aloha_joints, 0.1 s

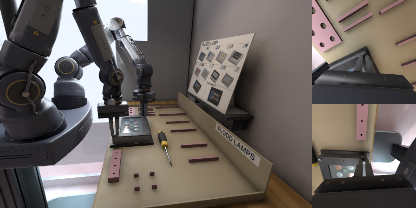R joints -44 39 -22 132 -12 21 119, 299 -88 65, 0 0 -100, -99 -14 0, 8. L joints 6 46 24 108 -53 48 -66, 433 115 64, 0 0 -100, 85 -53 0, 8. Torso joints 532. Base. Camera 369 -672 365, 15 94 -30, 99 -15 2
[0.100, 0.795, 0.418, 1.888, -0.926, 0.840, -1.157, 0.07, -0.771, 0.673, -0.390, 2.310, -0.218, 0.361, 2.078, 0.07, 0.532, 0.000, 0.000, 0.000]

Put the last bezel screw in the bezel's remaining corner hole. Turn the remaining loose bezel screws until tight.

[0.171, 0.819, 0.513, 1.889, -0.997, 0.891, -1.647, 0.00, -0.883, 0.706, -0.512, 2.310, 0.010, 0.352, 2.401, 0.00, 0.532, 0.000, 0.000, 0.000]
